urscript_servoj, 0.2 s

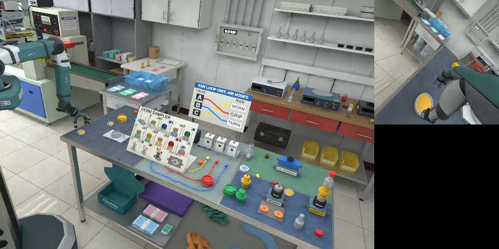R joints -32 76 110 -43 0, 438 258 901, 0 0 -100, 84 54 0, 67, tips 15 6 125, 24 88 125, 6 88 125. Torso joints 935. Base. Camera 275 -1405 1786, 46 75 -47, 87 -48 9
servoj([-0.5654, 1.3229, 1.9113, -0.7421, -0.0028])
rq_move(77)
set_thumb([0.015, 0.006, 0.125])
set_index([0.024, 0.088, 0.125])
set_middle([0.006, 0.088, 0.125])
set_torso([0.935])
set_base([0.000, 0.000, 0.0000])

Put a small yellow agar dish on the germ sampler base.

servoj([-0.5646, 1.3632, 1.8867, -0.7582, -0.0029])
rq_move(83)
set_thumb([0.015, 0.008, 0.125])
set_index([0.024, 0.085, 0.125])
set_middle([0.006, 0.086, 0.125])
